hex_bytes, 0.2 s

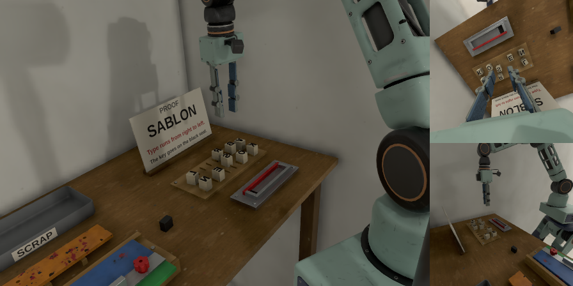R 4 347 876, 1 100 -1, -76 0 -65, 36. Base. Camera 1400, -3 46 89, 100 7 0

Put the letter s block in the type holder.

6E77799F48057ED757BD2800800800
